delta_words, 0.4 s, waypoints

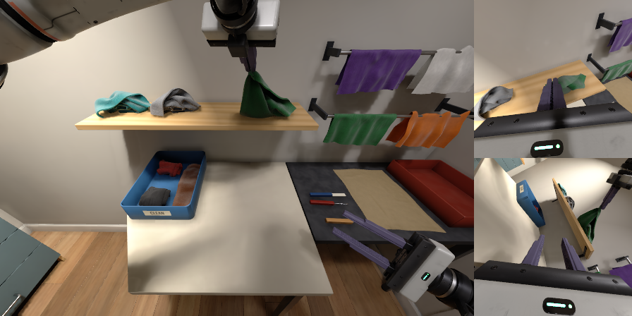R 277 391 221, -74 0 67, 34 -87 37, 45. L 36 62 482, 21 54 82, 97 0 -25, 3. Base. Head 0 38. Camera 576, 0 61 79, 100 0 0

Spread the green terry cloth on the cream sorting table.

R right 0 L left 36 up 21 near 50 tipaway 1 close 1
